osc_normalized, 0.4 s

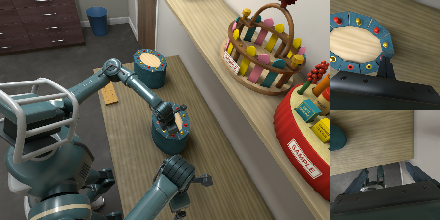R 385 -288 413, 0 0 -100, 0 -100 0, 110. L 549 44 209, 34 0 -94, 0 -100 0, 0. Base. Camera 263 -437 1080, 26 56 -79, 94 -33 7

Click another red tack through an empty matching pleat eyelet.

[0.000, 0.000, 0.000, 0.000, 0.000, 0.000, -1.00, 0.021, 0.016, -0.044, 0.000, 0.000, 0.000, 0.99, 0.000, 0.000, 0.000]
